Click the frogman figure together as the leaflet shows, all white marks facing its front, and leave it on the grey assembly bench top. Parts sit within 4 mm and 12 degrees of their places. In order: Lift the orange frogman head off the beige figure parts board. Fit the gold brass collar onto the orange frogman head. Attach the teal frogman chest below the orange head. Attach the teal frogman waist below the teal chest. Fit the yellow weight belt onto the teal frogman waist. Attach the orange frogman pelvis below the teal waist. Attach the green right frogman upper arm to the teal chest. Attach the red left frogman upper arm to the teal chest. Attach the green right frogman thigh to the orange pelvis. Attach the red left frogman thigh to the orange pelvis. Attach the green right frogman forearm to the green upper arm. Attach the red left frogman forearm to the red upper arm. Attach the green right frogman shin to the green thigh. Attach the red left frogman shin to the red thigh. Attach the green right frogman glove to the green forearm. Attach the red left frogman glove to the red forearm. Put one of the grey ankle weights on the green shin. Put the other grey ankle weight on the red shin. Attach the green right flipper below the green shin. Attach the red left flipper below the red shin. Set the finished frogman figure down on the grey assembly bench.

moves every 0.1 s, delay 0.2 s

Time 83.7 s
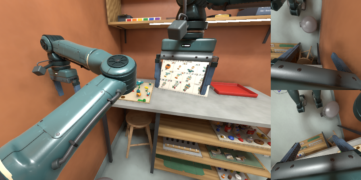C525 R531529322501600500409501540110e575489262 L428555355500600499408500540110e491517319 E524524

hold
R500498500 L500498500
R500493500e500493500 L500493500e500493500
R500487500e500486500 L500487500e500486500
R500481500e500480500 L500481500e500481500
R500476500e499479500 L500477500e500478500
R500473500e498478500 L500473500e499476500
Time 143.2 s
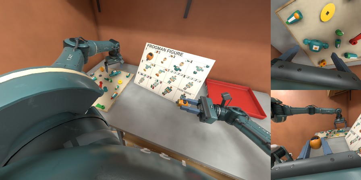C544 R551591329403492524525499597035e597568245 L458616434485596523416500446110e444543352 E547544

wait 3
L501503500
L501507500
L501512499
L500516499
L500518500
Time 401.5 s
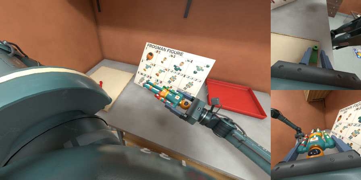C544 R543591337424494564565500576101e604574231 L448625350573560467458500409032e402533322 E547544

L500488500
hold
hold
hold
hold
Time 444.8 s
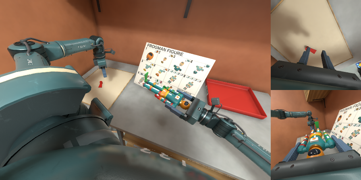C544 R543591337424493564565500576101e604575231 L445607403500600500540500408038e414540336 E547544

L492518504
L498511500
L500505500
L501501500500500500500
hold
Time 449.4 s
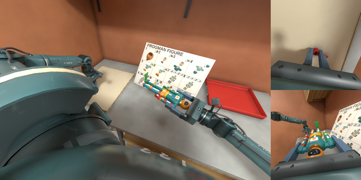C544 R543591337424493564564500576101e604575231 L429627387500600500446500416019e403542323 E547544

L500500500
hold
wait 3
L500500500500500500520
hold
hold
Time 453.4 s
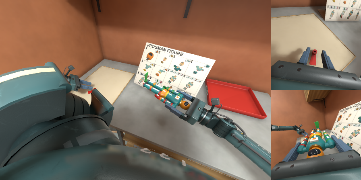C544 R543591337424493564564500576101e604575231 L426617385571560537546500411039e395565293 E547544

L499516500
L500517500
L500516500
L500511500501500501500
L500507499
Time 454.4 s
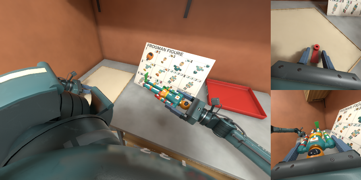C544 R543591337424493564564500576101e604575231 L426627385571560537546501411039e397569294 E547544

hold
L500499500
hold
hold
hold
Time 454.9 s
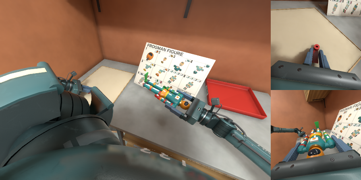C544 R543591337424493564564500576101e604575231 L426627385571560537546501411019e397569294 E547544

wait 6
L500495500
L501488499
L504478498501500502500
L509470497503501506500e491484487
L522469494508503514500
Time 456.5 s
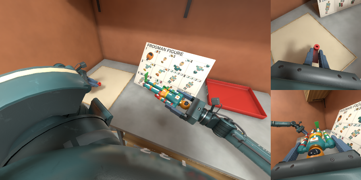C544 R543591337424493564564500576101e604575231 L439609381553573543537526411018e390551288 E547544

L546479486508511529500e510471540
L548477485506511531500e518490553
L547473486505511532500e528503565
L548473485503512533500
L546475486501512533500
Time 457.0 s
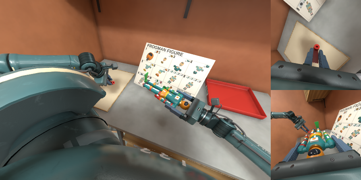C544 R543591337424493564565500576101e604575231 L464598374519585549497550413018e394534305 E547544

L545475485498512533500
L542476485496510530500e581513564
L532481488496508522500e565502541
Re499501501 L522487492497506516500e547488523
R499499499 L517491494497504512500e536477514
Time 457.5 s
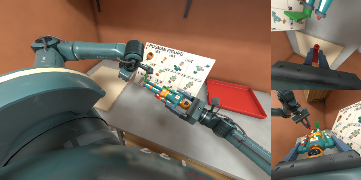C544 R543591337424493564565500576101e604575231 L491583365477585548450532419018e425540344 E547544

L517490494497504512500e535471511
L517490494497504512500e536469507
L517494494497504512500e537475505
L519500493497503512500e540480504
L515510494497503509500e532490503
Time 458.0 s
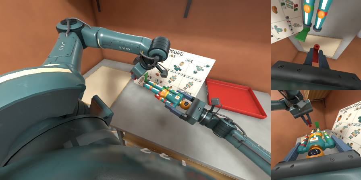C544 R543591337424493564564500576101e604575231 L501578362461580546438515423018e447528353 E547544

L508519496498502504500e519496501
L502520498e509497500
L501514500e506496499
L501507500e504497499
L500503500500500500500
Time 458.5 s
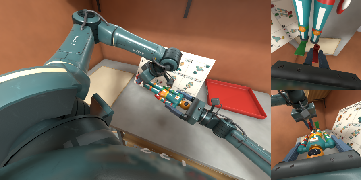C544 R543591337424493564564500576101e604575231 L506585360454577545435505424018e461523354 E547544

hold
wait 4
L503498501
L506497502
L507498502
L507500501
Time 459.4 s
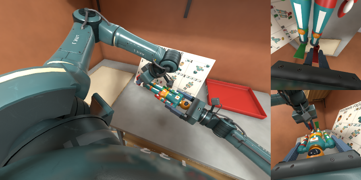C544 R543591337424493564564500576101e604575231 L506586360454577545435505424018e462522354 E547544

L505500501500499499500
L504500500
L504500498500500500500
L505500497
L504500497
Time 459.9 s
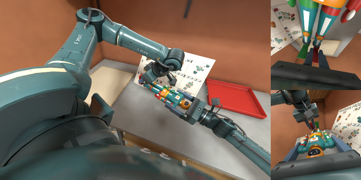C544 R543591337424493565565500576101e604575230 L509586361454577544436505424018e465522354 E547544

L503500497e504494499
L502500497e503494499
Le502497499
hold
hold
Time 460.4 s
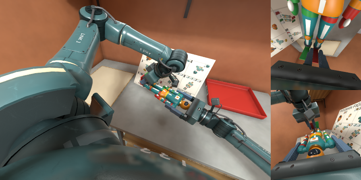C544 R543591337424493564564500576101e604575231 L511586359454577544435505424018e468520354 E547544

L499500500500500500510
L499500499500500500505
L499500499
hold
hold
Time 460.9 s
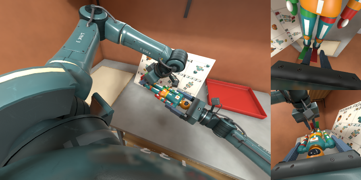C544 R543591337424493565565500576101e604575231 L511586359454577544435505424028e467520353 E547544

hold
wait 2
L501498498
L502494496
L504487495498500498500e499488497
L504480494495500496500e494482495
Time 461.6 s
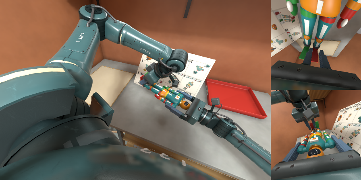C544 R543591337424493564564500576101e604575231 L511585358454577544435505424023e468520353 E547544

L501474495492500494500e484484495
L497473497490500492500
L490479504489500490500
L483487510489501490500
L478495514489500489500
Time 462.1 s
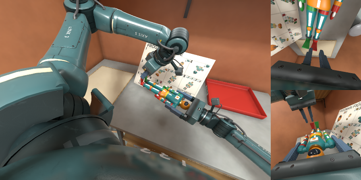C544 R543591337424493564564500576101e604575231 L512575356461585536435503424023e461514352 E547544

L477501515490500488500
L482513511490500487500
L489524506489500488500
L495530502490500489500
L500532499491500489500
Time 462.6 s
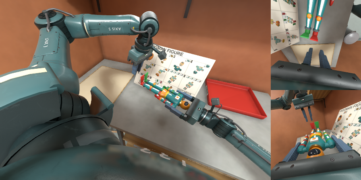C544 R543591337424493564564500576101e604575231 L501575363484597516435502424023e437523348 E547544

L503529496493500491500
L505524495494500493500
L507514494496500496500
L508506494
L507501494
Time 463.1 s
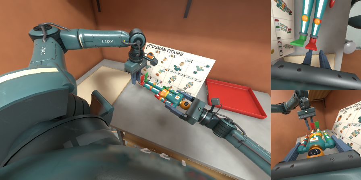C544 R543591337424493564565500576101e604575231 L502589362500600502436501424023e429531346 E547544

L505500495
R497499502 L505501495500501499500
R495499505500501501500 L507501494499501498500
R492498506 L508500493498502498500
R488497508501502501500 L509500492
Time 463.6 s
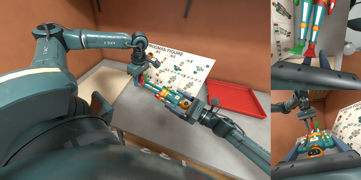C544 R543591337424494564565500576101e604575231 L505591359501600502435502424023e431531347 E547544

R486496510 L510500491497503497500
R485496510 L510500490
L510499489
hold
R487496506 L508499491498503497500
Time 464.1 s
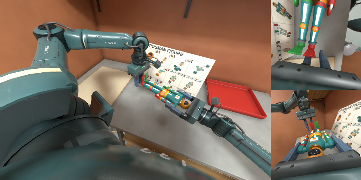C544 R543592338424494564565500576101e603575232 L506591359501600501436501423023e431531347 E547544

R491496503501501500500 L505499493498503498500
R494496501 L502499496498502498500
R497497499500500501500 L499499499499501499500
R498498499 L497499501
L496499503
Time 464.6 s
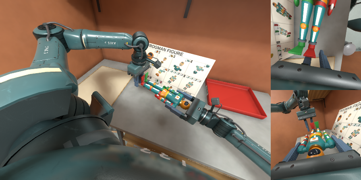C544 R543591337424494564565500576101e604575231 L505590359501600502436502423023e431531347 E547544

R500500500501500500500 L497500503
hold
hold
hold
L497498502500500500540
L495495504500500500540
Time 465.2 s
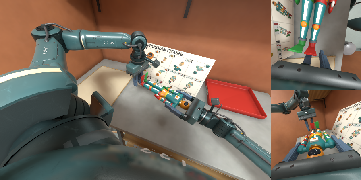C544 R542591337424493564564500577101e603575231 L504590360501600501435501424023e430531346 E547544

L492489507500500500540
L491481508500500500540
L493470505500500500540
L499463501500500500540
L509464495501500501540e511485504
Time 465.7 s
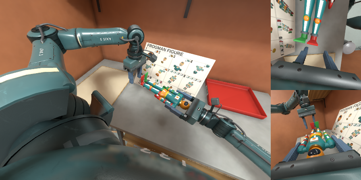C544 R542591337424493564564500577101e604575231 L501584363501600501435501424056e428532345 E547544

L519470489501500501540e519481507
L532483481501500501500e529478510
L543496474501500501500
L550504471501500502500
L552506470
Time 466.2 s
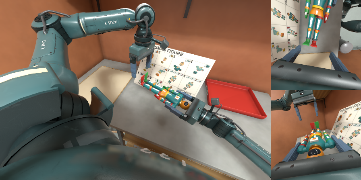C544 R543591337424493564564500576101e604575231 L511570357500600502435502424101e435524348 E547544

L548507472501500501500
L543510474e548487502
L530515482501500500500
L517519491
R500499500 L506517497
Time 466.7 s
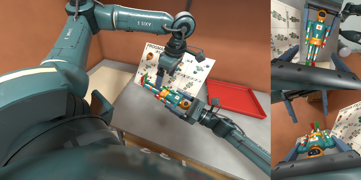C544 R542591337424493564564500576101e603575231 L536574343497600504435501424110e461516352 E547544

L501511500
hold
L500501500
L500500500
hold
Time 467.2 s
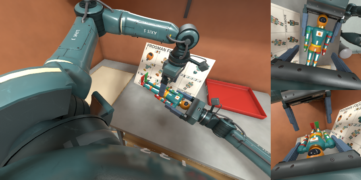C544 R543591337424493564564500577101e603575231 L538580341497600504435502424110e467517353 E547544

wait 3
L500503500
L500506500
L500511500
L500515501
L499517501
L499516501
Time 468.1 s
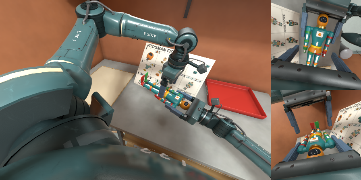C544 R543591337424493564564500576101e603575231 L539584341497600504435501424110e467518353 E547544

L499515500
L500514500
L500511500
L500507501
L500503500
